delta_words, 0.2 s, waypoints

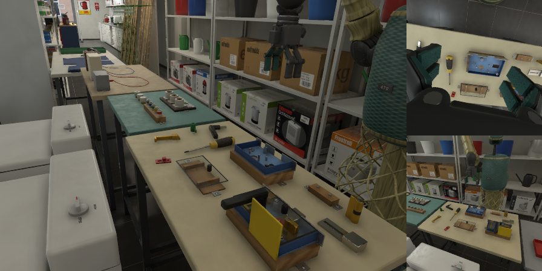R 252 169 894, 0 100 0, 31 0 -95, 112. Camera 452, 1 40 92, 100 -2 0

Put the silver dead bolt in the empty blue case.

R right 11 near 49 ccw 5
